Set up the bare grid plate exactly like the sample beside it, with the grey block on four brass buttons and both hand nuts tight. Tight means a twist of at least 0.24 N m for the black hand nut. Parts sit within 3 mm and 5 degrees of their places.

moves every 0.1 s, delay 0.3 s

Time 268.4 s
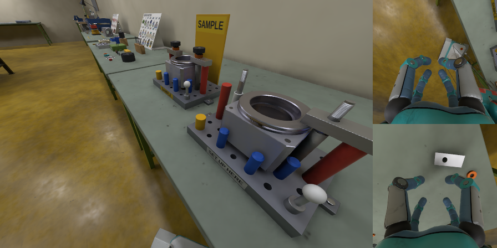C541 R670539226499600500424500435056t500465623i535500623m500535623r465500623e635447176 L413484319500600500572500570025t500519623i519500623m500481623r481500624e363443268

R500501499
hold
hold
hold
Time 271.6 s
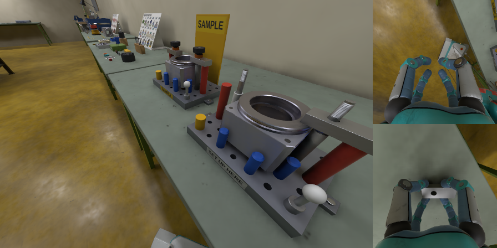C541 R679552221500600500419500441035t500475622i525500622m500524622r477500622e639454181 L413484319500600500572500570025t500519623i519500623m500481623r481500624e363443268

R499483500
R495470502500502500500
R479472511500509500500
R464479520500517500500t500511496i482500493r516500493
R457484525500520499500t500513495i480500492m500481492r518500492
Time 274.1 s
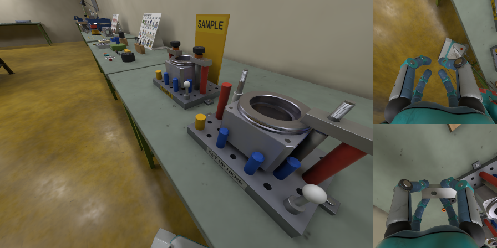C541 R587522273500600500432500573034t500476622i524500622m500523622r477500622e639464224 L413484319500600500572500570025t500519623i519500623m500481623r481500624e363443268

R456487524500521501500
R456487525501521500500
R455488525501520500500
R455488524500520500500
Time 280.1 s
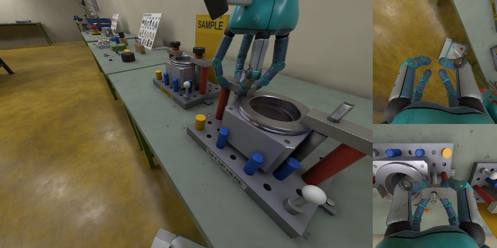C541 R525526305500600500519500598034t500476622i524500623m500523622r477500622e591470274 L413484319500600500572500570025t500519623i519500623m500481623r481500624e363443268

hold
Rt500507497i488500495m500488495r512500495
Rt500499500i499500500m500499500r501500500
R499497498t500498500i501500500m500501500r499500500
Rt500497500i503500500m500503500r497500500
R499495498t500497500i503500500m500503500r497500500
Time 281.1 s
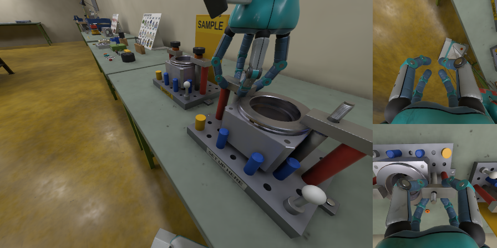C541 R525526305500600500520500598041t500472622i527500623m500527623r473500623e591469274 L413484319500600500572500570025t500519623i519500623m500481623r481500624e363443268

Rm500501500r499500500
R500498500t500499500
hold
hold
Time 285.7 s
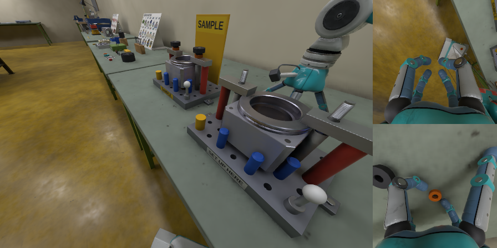C541 R575556328500600500565500576037t500475611i595500609m500526611r407500612e607485265 L413484319500600500572500570025t500519623i519500623m500481623r481500624e363443268

Rr497500497
Rt500503500m500495500
Rm500496500
Rt500503500m500496500
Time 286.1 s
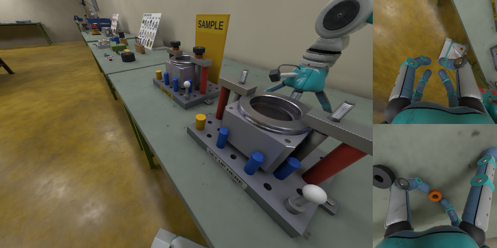C541 R575556327500600500565500576030t500479611i595500610m500522611r405500609e607485265 L413484319500600500572500570025t500519623i519500623m500481623r481500624e363443268

Rt500503500m500496500
Rt500503501m500496501
Rt500499500m500500501
Rt500501499i501500499m500497498r501500501
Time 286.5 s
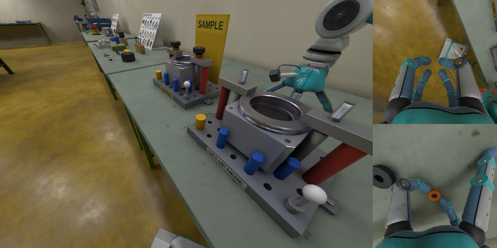C541 R575556327500600500565500576023t500481611i595500610m500518611r404500608e607485264 L413484319500600500572500570025t500519623i519500623m500481623r481500624e363443268

Rt500503497i498500502m500494496r503500503
R500495500i495500504r505500504
R500486500t500504498i493500505r505500504
R496474493500501500500i493500505r505500504
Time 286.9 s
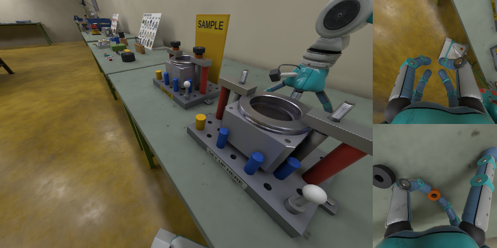C541 R576556327500600500565500576021t500482611i595500610m500516611r404500608e607485264 L413484319500600500572500570025t500519623i519500623m500481623r481500624e363443268

R489465482500503500500i495500504r505500504
R483462472500504500500i494500504r505500504e516477492
R478464465500505500500r506500504e516479490
R476468462500506500500i497500502r506500504e513482491
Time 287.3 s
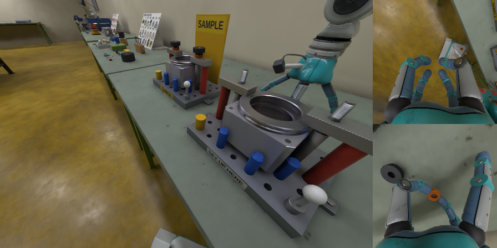C541 R574549325500600500566500575019t500483610i588500615m500516610r409500613e608482264 L413484319500600500572500570025t500519623i519500623m500481623r481500624e363443268

R476468461499506501500i497500502r506500503e510482493
R476468461499506501500i497500502r506500503
R476468461500506500500i498500501r506500503
R477468462500506500500r505500503
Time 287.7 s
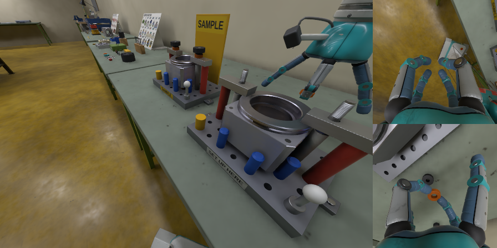C541 R566536312501600501571499571019t500483610i583500618m500516610r415500617e615473260 L413484319500600500572500570025t500519623i519500623m500481623r481500624e363443268

R477468462499506500500
R476469462499506500500i499500500r504500502
R476470461499506500500
R481480469499505500500i498500501
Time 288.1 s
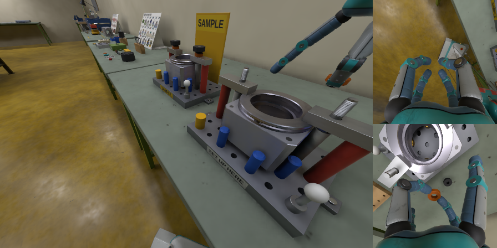C541 R554520293500600501578499563019t500483610i581500620m500516610r422500621e617465258 L413483319500600500572500570025t500519623i519500623m500481623r481500624e363443268

R489499483i497500501
R496509494
R499508499500500501500
R500504500i498500501
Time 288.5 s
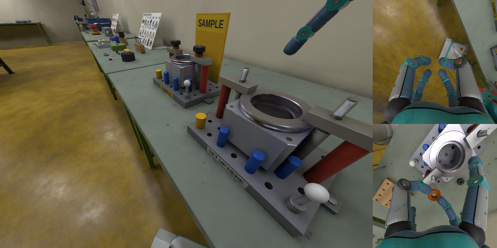C541 R545510279501600500582499557019t500483610i579500620m500516610r425500622e615458260 L413483319500600500572500570025t500519623i519500623m500481623r481500624e363443268

hold
hold
hold
hold
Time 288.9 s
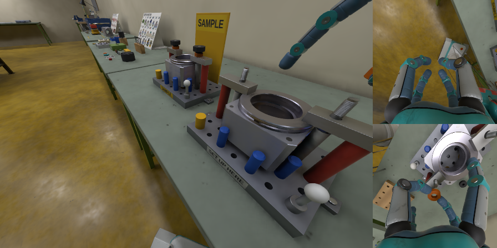C541 R544514278500600500582500557019t500483610i576500621m500516610r425500622e615460260 L413483319500600500572500570025t500519623i519500623m500481623r481500624e363443268

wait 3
R498504501
R497509503
R497509502
R498506500
R499503500
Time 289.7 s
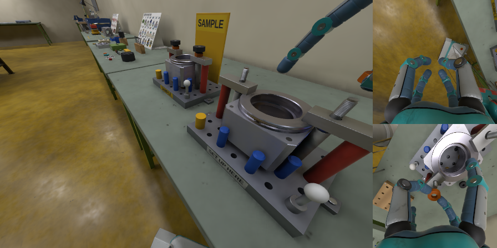C541 R544516279500600500582500557019t500483610i576500622m500516610r425500622e614461260 L413483319500600500572500570025t500519623i519500623m500481623r481500624e363443268

R500501499
R501501499
hold
R501500499
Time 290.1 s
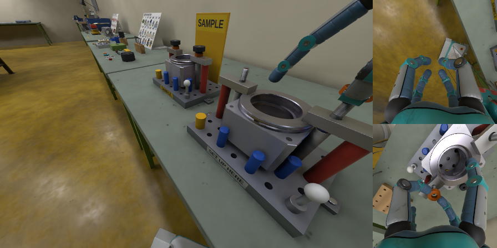C541 R543519280500600500582500557019t500483610i576500622m500516610r425500622e613463261 L413483319500600500572500570025t500519623i519500623m500481623r481500624e363443268

hold
R500500499
hold
R500500500
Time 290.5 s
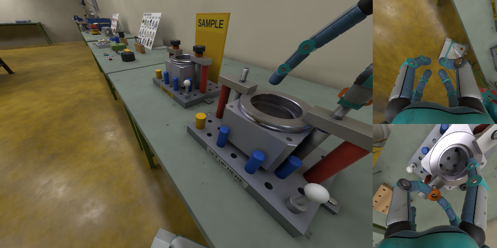C541 R544520279500600500582500557019t500483610i576500622m500516610r425500622e614464261 L413483319500600500572500570025t500519623i519500623m500481623r481500624e363443268

R500500500
R500500499
hold
hold
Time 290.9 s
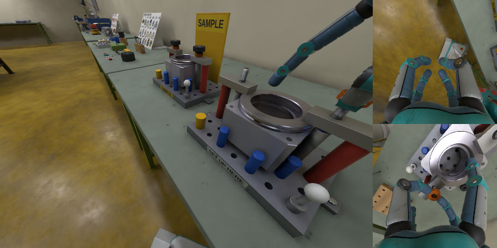C541 R544520279500600500582500557019t500483610i576500622m500515610r425500622e614464261 L413483319500600500572500570025t500519623i519500623m500481623r481500624e363443268

hold
R499504500
R499510500
R500511499
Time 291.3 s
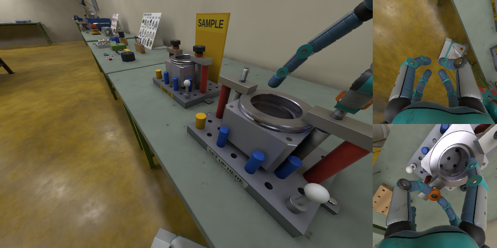C541 R544521279500600500582500557019t500483610i576500622m500515610r425500622e614465261 L413483319500600500572500570025t500519623i519500623m500481623r481500624e363443268

R500508499
hold
R500500499
hold
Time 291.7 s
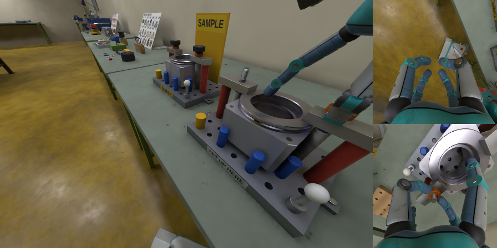C541 R544525279500600500582500557019t500483610i576500622m500515610r425500622e614467261 L413483319500600500572500570025t500519623i519500623m500481623r481500624e363443268

hold
R500499500t500502499m500497499
Rt500500501m500499500
R500498500t500498500m500501500
R500497499t500497500m500503500
R500496499t500496500m500504500
R500492499t500496500m500504500
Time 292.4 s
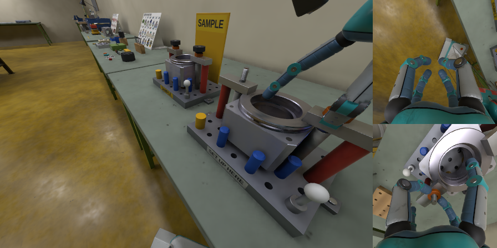C541 R544526279500600500582500557019t500483610i576500622m500516610r425500622e614468261 L413483319500600500572500570025t500519623i519500623m500481623r481500624e363443268

R505480498t500498500i507500497m500504500r493500497
R512470496t500499501i513500493m500504501r488500494
R528480491500502500500t500499501i513500492r486500492
R543498485i510500493r486500491e534495463
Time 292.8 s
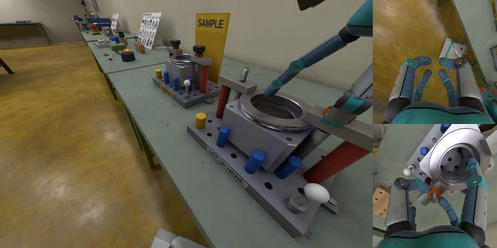C541 R544524279500600500582500557027t500479610i576500622m500519610r425500622e614467261 L413483319500600500572500570025t500519623i519500623m500481623r481500624e363443268

R549507483500502500500i508500494r490500492e536496455
R550508483500503500500i508500494r492500494e534499450
R549507483e529498447
R549507483500502499500
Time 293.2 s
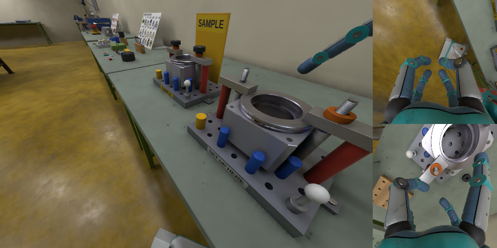C541 R556518276500600500583500555032t500477611i588500615m500523611r412500615e624462251 L413484319500600500572500570025t500519623i519500623m500481623r481500624e363443268

R549507483500503499500i501500499r499500499
R549506484500503500500
R549507483499502500500
R549507483499502500500i502500498
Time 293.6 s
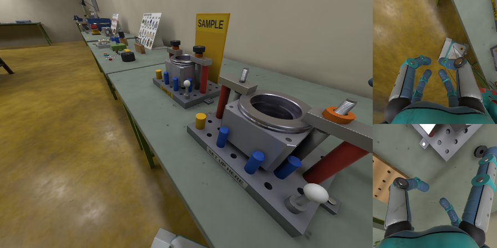C541 R578522268500600500585500552032t500477611i596500609m500523611r404500609e637461228 L413484319500600500572500570025t500519623i519500623m500481623r481500624e363443268

R549507483500503500500
R548507481
R546508477500502499500
R544508474500503499500
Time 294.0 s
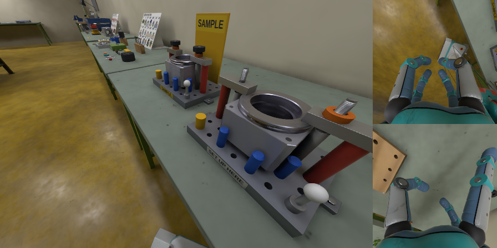C541 R597525262499600500587501549032t500477611i594500610m500523611r404500609e641457204 L413483319500600500572500570025t500519623i519500623m500481623r481500624e363443268

R542508471500503500500
R541508468500503500500
R538508465500503500500
R536508463500503500500
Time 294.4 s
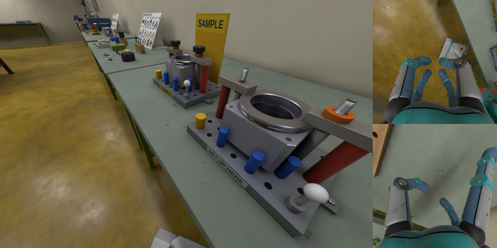C541 R621529252500600500589500545032t500477611i595500610m500523611r404500609e639451186 L413483319500600500572500570025t500519623i519500623m500481623r481500624e363443268

R535508462
R535509461499502500500
R535509461499503500500
R535508462500503500500
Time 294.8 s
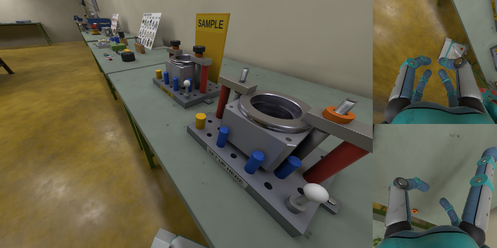C541 R638534236500600500591500541032t500477611i595500610m500523611r404500609e633444174 L413483319500600500572500570025t500519623i519500623m500481623r481500624e363443268

R534508462500503500500
R534509462500503500500
R533512464500503499500
R529514468500502499500
